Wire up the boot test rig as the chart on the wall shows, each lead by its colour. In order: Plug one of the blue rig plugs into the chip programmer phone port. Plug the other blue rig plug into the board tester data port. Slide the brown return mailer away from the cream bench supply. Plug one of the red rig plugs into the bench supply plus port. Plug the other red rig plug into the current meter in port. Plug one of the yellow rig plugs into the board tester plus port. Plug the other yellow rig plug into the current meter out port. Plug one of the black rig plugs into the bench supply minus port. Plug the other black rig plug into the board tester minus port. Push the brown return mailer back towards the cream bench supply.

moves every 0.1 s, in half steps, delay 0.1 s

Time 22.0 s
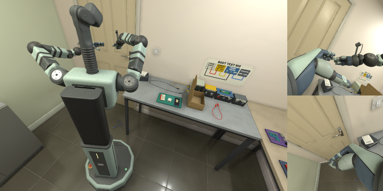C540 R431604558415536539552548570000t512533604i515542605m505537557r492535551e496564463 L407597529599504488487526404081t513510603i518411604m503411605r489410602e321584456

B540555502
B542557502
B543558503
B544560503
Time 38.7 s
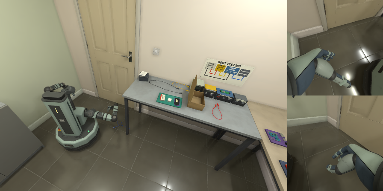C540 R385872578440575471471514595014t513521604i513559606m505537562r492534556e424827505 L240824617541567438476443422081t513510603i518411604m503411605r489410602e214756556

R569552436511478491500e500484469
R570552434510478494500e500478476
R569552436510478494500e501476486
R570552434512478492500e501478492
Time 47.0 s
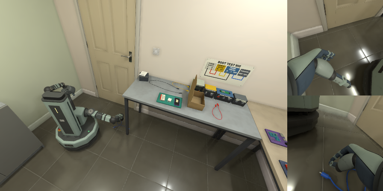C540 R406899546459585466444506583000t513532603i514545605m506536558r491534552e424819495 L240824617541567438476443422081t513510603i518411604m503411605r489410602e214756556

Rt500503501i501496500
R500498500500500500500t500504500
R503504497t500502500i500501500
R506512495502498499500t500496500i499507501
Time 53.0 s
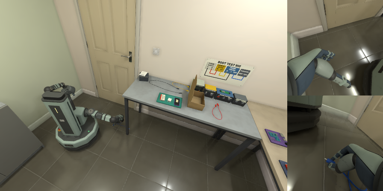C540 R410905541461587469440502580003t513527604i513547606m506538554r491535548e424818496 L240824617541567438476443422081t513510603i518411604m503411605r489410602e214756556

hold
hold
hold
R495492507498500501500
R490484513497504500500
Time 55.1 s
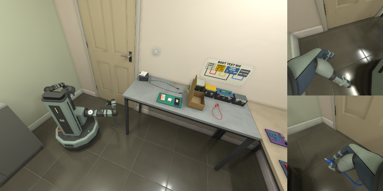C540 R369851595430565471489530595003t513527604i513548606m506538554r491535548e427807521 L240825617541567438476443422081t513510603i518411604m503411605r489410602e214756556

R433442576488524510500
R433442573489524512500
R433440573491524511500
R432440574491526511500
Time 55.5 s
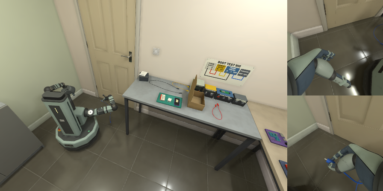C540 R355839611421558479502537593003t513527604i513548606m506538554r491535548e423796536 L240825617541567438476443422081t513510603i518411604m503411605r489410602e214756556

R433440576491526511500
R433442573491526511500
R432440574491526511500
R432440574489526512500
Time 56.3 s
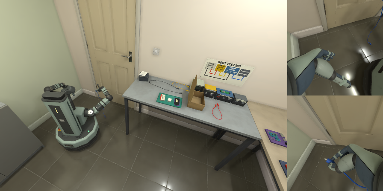C540 R326814644410542503527552581003t513527604i513548606m506538554r491535548e400780563 L240825617541567438476443422081t513510603i518411604m503411605r489410602e214756556

R446454557495520510500
R457462545497516508500
R475476529498512507500
R485484516500508503500
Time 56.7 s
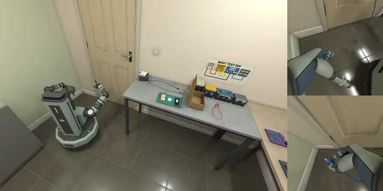C540 R317806655408537512533556576003t512527604i513548606m506538554r491535548e389776570 L240825617541567438475443422081t513510603i518411604m503411605r489410602e214756556

R495492507
hold
hold
Rt502508498i501492497r500501500
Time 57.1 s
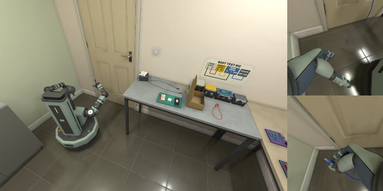C540 R316805656408537514534556575003t512527604i513548606m506538554r491535548e387776570 L240825617541567438475443422081t513510603i518411604m503411605r489410602e214756556

hold
hold
hold
hold
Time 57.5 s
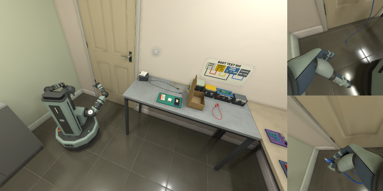C540 R317805656408537514534556575003t513527604i513547605m506538554r491536547e388776570 L240825617541567438475443422081t513510603i518411604m503411605r489410602e214756556

hold
hold
hold
hold
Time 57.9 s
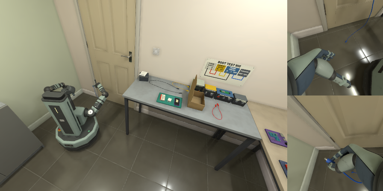C540 R317805656408537514534556575003t513527604i513547605m506538554r491536547e388776570 L240825617541567438475443422081t513510603i518411604m503411605r489410602e214756556

hold
hold
hold
hold
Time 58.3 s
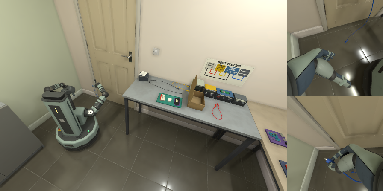C540 R317805656408537514534556575003t513527604i513547605m506538554r491536547e388776570 L240825617541567438475443422081t513510603i518411604m503411605r489410602e214756556

hold
hold
hold
hold
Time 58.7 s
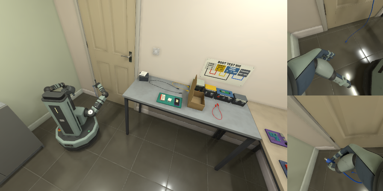C540 R317805656408537514534556575003t513527604i513547605m506538554r491536547e388776570 L240825617541567438475443422081t513510603i518411604m503411605r489410602e214756556

R495494497
R488490492501498502500
R475482487503498503500e497504505
R470476484504498505500e495502504
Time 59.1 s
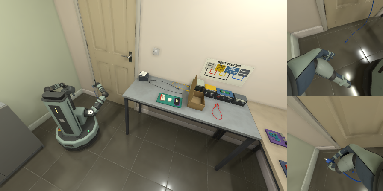C540 R314804654408536513533556576003t513527604i513547605m506538554r491536547e387776570 L240825617541567438475443422081t513510603i518411604m503411605r489410602e214755556

R466468482505496506500
R470462484507496508500
R480458486508498509500
R491452489509500511500
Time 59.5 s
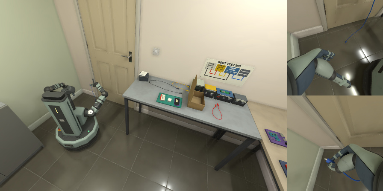C540 R308796651406531513529554579003t513527604i513547605m506538554r491536547e387775570 L240825617541567438475443422081t513510603i518411604m503411605r489410602e214756556

R503440492510500512500
R512430490513498515500
R520422483513496518500
R529422478510492518500
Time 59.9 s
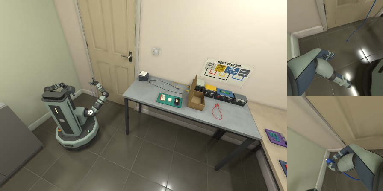C540 R309782649403520514522550584003t513527604i513547605m506538554r491536548e391773566 L240825617541567438475443422081t513510603i518411604m503411605r489410602e214756556

R535438473505488515500
R542460469499486508500
R548480464494482502500
R553492457492478499500
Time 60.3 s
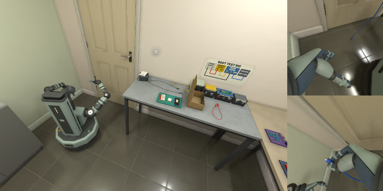C540 R318773642401513504510551585003t513527604i513547605m506538554r491536548e398774561 L240825617541567438475443422081t513510603i518411604m503411605r489410602e214756556

R562500452487476498500
R566498448487474498500
R568498447489474496500
R566500448488472495500
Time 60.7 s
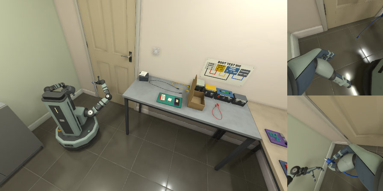C540 R331773632402514486496558581003t513527604i513547605m506538554r491536548e404774555 L240825617541567438475443422081t513510603i518411604m503411605r489410602e214756556

R566500448488472495500
R565498450489474493500
R559498452489476493500
R552498456490476495500
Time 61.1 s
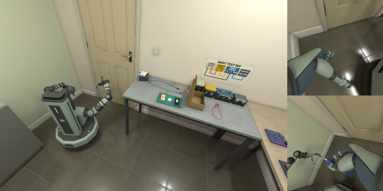C540 R345773621407515467484565574003t513527604i513547605m506538554r491536548e405770550 L240825617541567438476443422081t513510603i518411604m503411605r489410602e214756556

R544498462493480495500
R538498467493484495500
R529498475495486497500
R521500482496490495500
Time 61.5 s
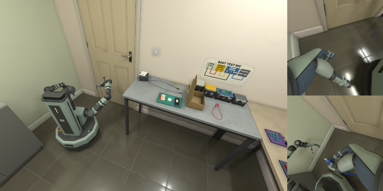C540 R353773613412515455477569568003t513527604i513547605m506538554r491536548e402765548 L240825617541567438475443422081t513510603i518411604m503411605r489410602e214756556

R515500487497492497500
R508498491
hold
hold
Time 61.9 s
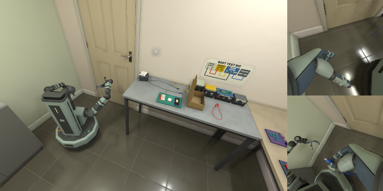C540 R355773612414516452475570567003t513527604i513547605m506538554r491536548e401763547 L240825617541567438476443422081t513510603i518411604m503411605r489410602e214756556

hold
hold
hold
hold
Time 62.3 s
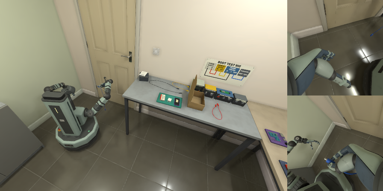C540 R355773612414516452475570567003t513527604i513547605m506538554r491536548e401763547 L240825617541567438476443422081t513510603i518411604m503411605r489410602e214756556

hold
hold
hold
hold
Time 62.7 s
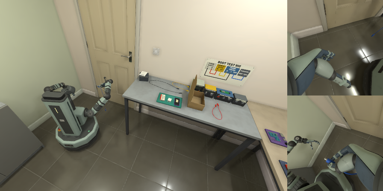C540 R355773612414516452475570567003t513527604i513547605m506538554r491536548e401763547 L240825617541567438476443422081t513510603i518411604m503411605r489410602e214756556

hold
hold
hold
R500496497 L500494500
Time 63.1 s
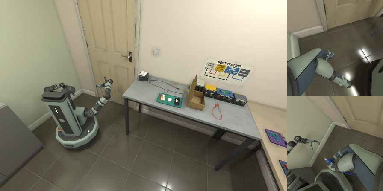C540 R355773612414516452475570567003t513527604i513547605m506538554r491536548e401763547 L240825617541567438476443422081t513510603i518411604m503411605r489410602e214756556

R500488497e494486505 L500488500e500490503
R499480498e495478507 L499480498e500482503
R499474498e497472505 L500476497e500474503
R500470500e498470501 L502470499e500470503
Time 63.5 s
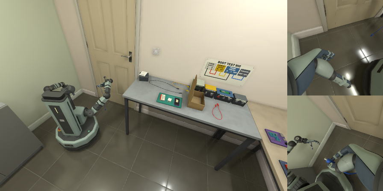C540 R355769612414516452475570567003t513527604i513547605m506538554r491536548e400759547 L240821617541567438476443422081t513510603i518411604m503411605r489410602e214752556

R500462500e498462501 L500460500e500464503
R499456498e498458501 L499456498e500460503
R500450497e496454501 L499450498e501456502
R500444497e491450502 L500446500e502456499
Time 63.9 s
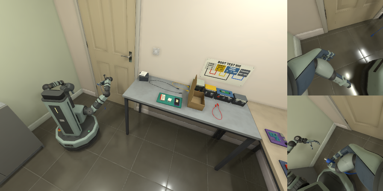C540 R355760612414516451475570567003t513527604i513547605m506538554r491536548e400751547 L240812617541567438475443422081t513510603i518411604m503411605r489410602e214744556

R500448500e494452502 L500448500e500458500
R499452498e497454503 L500452497e500458500
R499458498e500458503 L500456497e501458502
R499456498e500458503 L500456500e501458504
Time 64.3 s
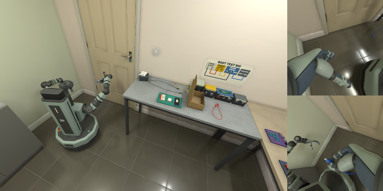C540 R355750612414516452476570567003t513527604i513547605m506538554r491536548e399741548 L240802617541567438475443422081t513510603i518411604m503411605r489410602e214734556

R502456499e500456503 L500456500e501458504
R502454499e498456501 L500456500e500458503
R499454498e498456501 L500454497e500458503
R499452498e498456501 L500452497e501458502
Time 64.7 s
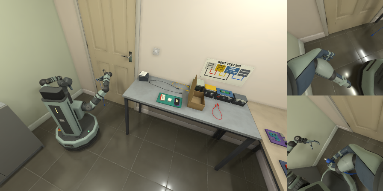C540 R355741612414516452475570567003t513527604i513547605m506538554r491536548e399732548 L240793617541567438476443422081t513510603i518411604m503411605r489410602e214725556

R499456498e498458501 L499456498e500460503
R500458497e498458501 L500458500e500460503
R500460497e500458503 L500460500e500460503
R500456497e498456501 L500456497e500458503
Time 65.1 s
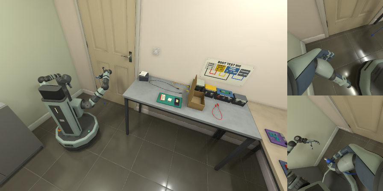C540 R355732612414516452476570567003t513527604i513547605m506538554r491536548e399723547 L240784617541567438476443421081t513510603i518411604m503411605r489410602e214716556

R499454498e498456501 L500454497e500458503
R499456498e498458501 L499456498e500458503
R499454498e497456503 L500454500e501458504
R500456500e497456503 L500456500e501458504
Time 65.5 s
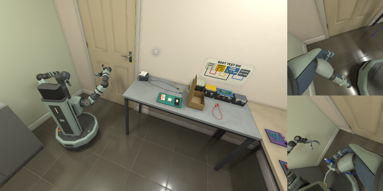C540 R355723612414516452475570567003t513527604i513547605m506538554r491536548e399714547 L240775617541567438476443422081t513510603i518411604m503411605r489410602e214707556

R499456498e500456503 L500456497e500458503
R500456497e498456501 L500456497e500458503
R500454497e498456501 L500454500e500458503
R500452497e497456503 L499454498e501458504
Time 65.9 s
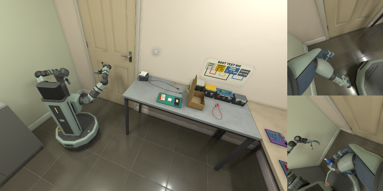C540 R355714612414516452475570567003t513527604i513547605m506538554r491536548e399704547 L240765617541567438476443421081t513510603i518411604m503411605r489410602e214698556

R499456498e498456501 L499456498e500458503
R499456498e497456503 L500454497e500458503
R500454500e497456503 L502454499e500458503
R500456497e498458501 L500456500e501458504
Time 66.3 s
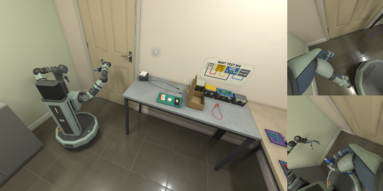C540 R355704612414516452475570567003t513527604i513547605m506538554r491536548e399695548 L240756617541567438476443422081t513510603i518411604m503411605r489410602e214688556

R500456497e498458501 L499456498e501458504
R500456497e498458501 L499456498e500458503
R499456498e497458503 L500456497e500460503
R499458498e500458503 L500458497e500460503
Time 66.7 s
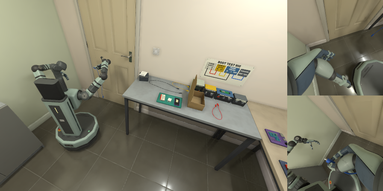C540 R355696612414516452475570567003t513527604i513547605m506538554r491536548e400686547 L240747617541567438476443422081t513510603i518411604m503411605r489410602e214679556

R499456498e498456504 L499456498e501458504
R500454497e497454503 L500454500e501458504
R500452497e497454503 L500452500e500458503
R500454497e498456501 L500456497e500458503
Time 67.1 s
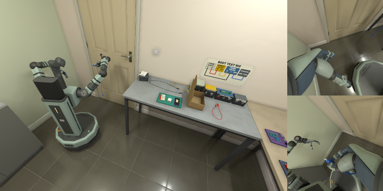C540 R355686612414516452475570567003t513527604i513547605m506538554r491536548e399677547 L240738617541567438476443422081t513510603i518411604m503411605r489410602e214670556

R499454498e497456503 L500454497e500458503
R499456498e498458504 L500456497e501458504
R499460498e500460503 L499460498e501460504
R500466497e504462502 L499466498e501462507
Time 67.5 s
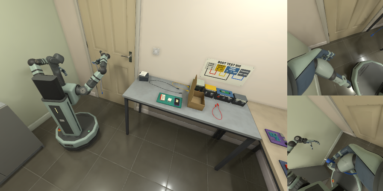C540 R355677612414516452475570567003t513527604i513547605m506538554r491536548e400668547 L240729617541567438475443421081t513510603i518411604m503411605r489410602e214661556

R500474497e504470502 L499474498e501468507
R500480497e501478502 L500480497e500480506
R499488498e497488503 L500488497e500490503
R499492498
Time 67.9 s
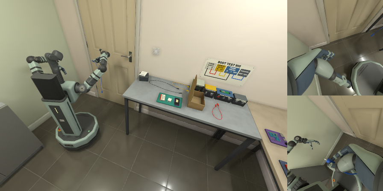C540 R355673612414516452475570567003t513527604i513547605m506538554r491536548e401663547 L240725617541567438475443422081t513510603i518411604m503411605r489410602e214656556

hold
hold
hold
L499496498
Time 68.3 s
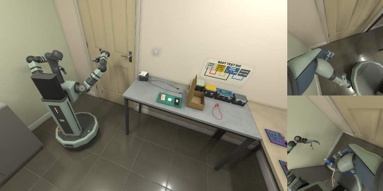C540 R355673612414516452475570567003t513527604i513547605m506538554r491536548e400663547 L240725617541567438476443422081t513510603i518411604m503411605r489410602e214656556

R499494496 L499492498
R499488498e497488503 L500488500e500492503
R499480498e498480504 L502480499e501484504
R499474498e498474504 L500474497e501476504
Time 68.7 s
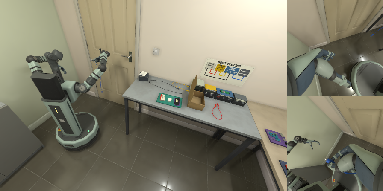C540 R355671612414516452475570567003t513527604i513547605m506538554r491536548e400661547 L240722617541567438476443421081t513510603i518411604m503411605r489410602e214653556

R500468497e498470501 L500470497e501472504
R500462497e498462501 L499462498e501464504
R500456497e497456503 L499456498e500460503
R500450497e495452504 L499450498e500458503
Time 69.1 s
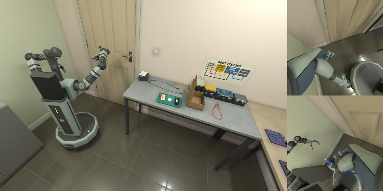C540 R355663612414516452475570567003t513527604i513547605m506538554r491536548e400653547 L240715617541567438476443422081t513510603i518411604m503411605r489410602e214646556

R497444497e493450504 L500444497e500456500
R497446497e493452504 L500446497e501456502
R500452497e495454504 L500450497e501458502
R502456499e497456503 L499454498e501460504
